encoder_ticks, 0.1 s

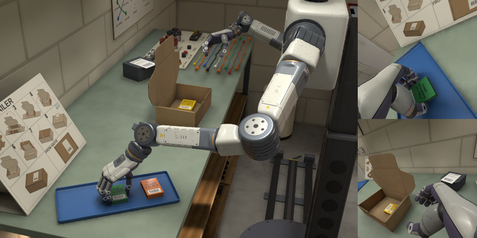R joints -13 41 28 109 98 -71 1, 434 -340 1023, 0 77 -63, 98 11 14, 52, tips 15 14 124, 21 80 125, 4 80 126, -12 81 121, -27 83 109. L joints 23 61 -34 84 35 -55 54, 561 520 859, 0 0 -100, -85 -52 0, 45, tips 16 -15 124, 21 -75 125, 4 -75 125, -13 -75 122, -27 -71 109. Torso joints 773. Base. Camera 100 1541 1704, 22 -85 -47, -97 -26 1
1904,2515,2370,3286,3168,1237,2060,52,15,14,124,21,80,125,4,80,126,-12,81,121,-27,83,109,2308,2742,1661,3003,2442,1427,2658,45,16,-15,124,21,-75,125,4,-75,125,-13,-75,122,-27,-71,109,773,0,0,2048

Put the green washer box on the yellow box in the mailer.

1903,2515,2372,3286,3169,1237,2059,52,15,14,124,21,80,125,4,80,125,-12,80,121,-27,83,110,2320,2773,1676,3048,2470,1386,2655,30,16,-34,122,21,-65,123,4,-68,124,-13,-71,122,-27,-71,109,773,0,0,2048
